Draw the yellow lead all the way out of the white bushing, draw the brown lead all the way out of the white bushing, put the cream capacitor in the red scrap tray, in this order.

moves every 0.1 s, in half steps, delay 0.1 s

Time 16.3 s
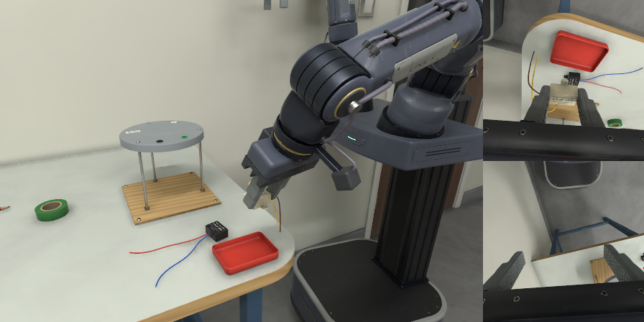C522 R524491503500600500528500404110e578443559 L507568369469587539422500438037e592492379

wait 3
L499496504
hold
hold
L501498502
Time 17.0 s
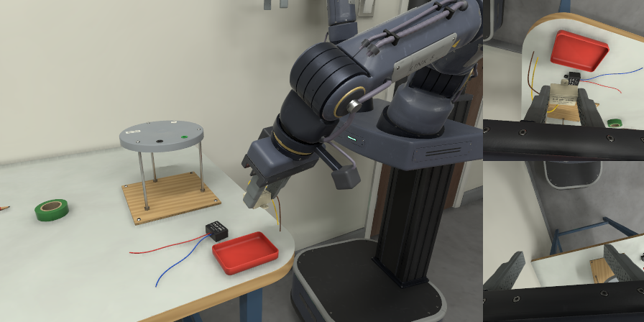C522 R524491503500600500528500404110e578443559 L507568369469587539422500438037e592492379

hold
L498510501
L496530499
L487548494
L477558489
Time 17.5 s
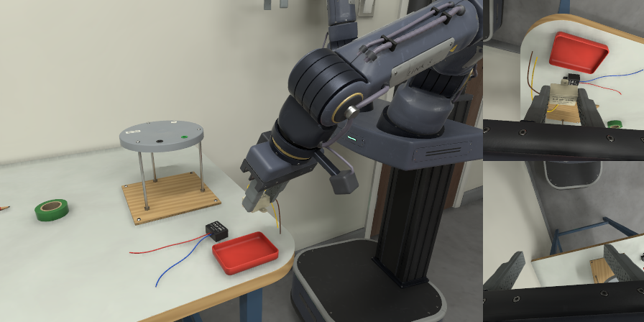C522 R524491503500600500528500404110e578443559 L506571369469587539422500438037e591494378

L474558488
L480556490
L487550492499500503500
L494538496
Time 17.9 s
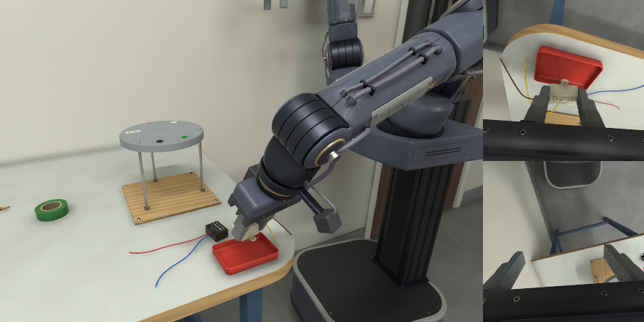C522 R524491503500600500528500404110e578443559 L501583366469587540422501438037e585504377

L500528500
L501526502
L501518502
hold
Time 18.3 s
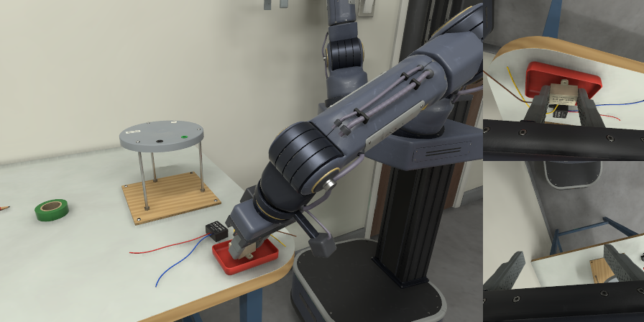C522 R524491503500600500528500404110e578443559 L500590366468586539422500438037e583510376

hold
L501500502499500498510
L501500502499500498508
hold
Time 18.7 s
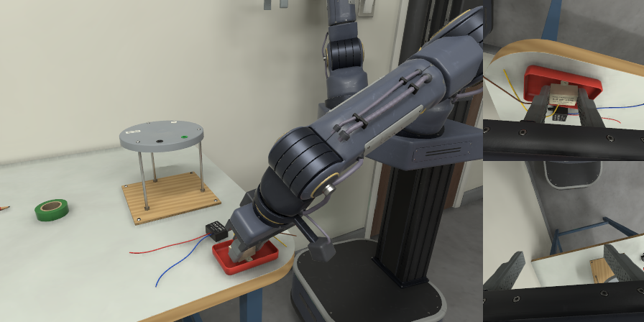C522 R524491503500600500528500404110e578443559 L500591366469586539422500438037e583510376

hold
hold
hold
L507482495
L514464486
